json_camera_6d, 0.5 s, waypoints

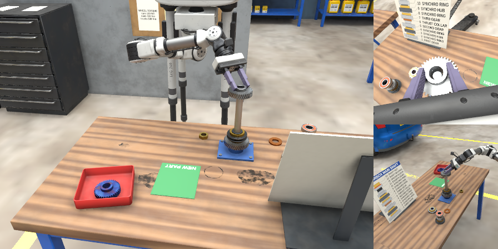R 189 -137 1062, 36 87 -34, -90 23 -36, 42. Base. Camera 726, -2 -85 -52
{"arm": {"position": [0.189, -0.137, 1.062], "rotation": [0.233, -0.432, -0.871, -0.905, 0.231, -0.357], "gripper": 0.042}, "base": [0.000, 0.000, 0.000]}

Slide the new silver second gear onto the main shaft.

{"arm": {"position": [0.192, -0.057, 1.113], "rotation": [0.233, -0.435, -0.870, -0.905, 0.231, -0.358], "gripper": 0.032}, "base": [0.000, 0.000, 0.000]}
